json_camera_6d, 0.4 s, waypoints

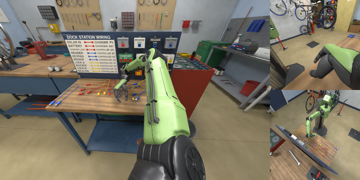R -80 65 596, 27 96 0, -89 25 -39, 16, tips 15 25 125, 15 69 126, 6 44 74, -10 40 66. Base. Head -60 36. Camera 454, 0 -82 -58
{"arm": {"position": [-0.080, 0.065, 0.596], "rotation": [0.375, -0.106, -0.921, -0.886, 0.252, -0.389], "gripper": 0.016, "thumb": [0.015, 0.025, 0.125], "index": [0.015, 0.069, 0.126], "middle": [0.006, 0.044, 0.074], "ring": [-0.010, 0.040, 0.066]}, "base": [0.000, 0.000, 0.000], "head": [-1.044, 0.620]}

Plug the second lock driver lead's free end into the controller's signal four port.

{"arm": {"position": [-0.081, 0.065, 0.600], "rotation": [0.368, -0.104, -0.924, -0.889, 0.251, -0.382], "gripper": 0.015, "thumb": [0.015, 0.025, 0.124], "index": [0.015, 0.069, 0.126], "middle": [0.006, 0.044, 0.074], "ring": [-0.010, 0.041, 0.065]}, "base": [0.088, -0.007, -0.172], "head": [-1.043, 0.620]}
